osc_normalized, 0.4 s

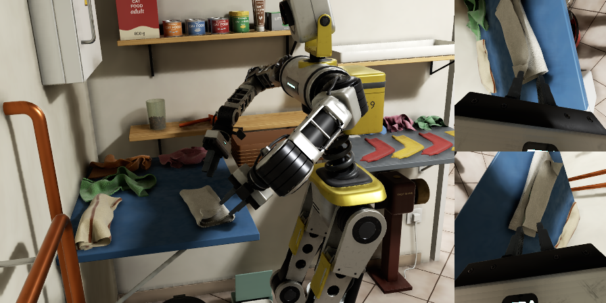R 344 -163 70, 42 57 -71, 42 57 71, 28. L 312 76 52, 57 -42 -71, -57 42 -71, 28. Base. Camera 452 1213 588, -12 -94 -31, -99 14 -5

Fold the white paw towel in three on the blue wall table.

[0.007, 0.005, 0.009, 0.020, 0.082, -0.180, 0.29, 0.010, -0.009, 0.008, -0.049, 0.080, 0.181, 0.30, 0.000, 0.000, 0.000]
